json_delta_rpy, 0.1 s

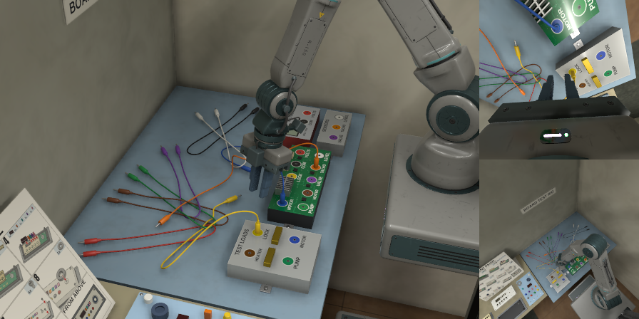R 453 86 125, 10 15 -98, -85 52 -1, 22. Base. Camera 215 1172 1008, 21 -78 -58, -96 -26 1

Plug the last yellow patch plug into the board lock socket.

{"arm": {"position": {"x": 4.9, "y": -3.9, "z": -1.7}, "rotation": {"roll": -3.5, "pitch": 2.2, "yaw": -0.4}}}
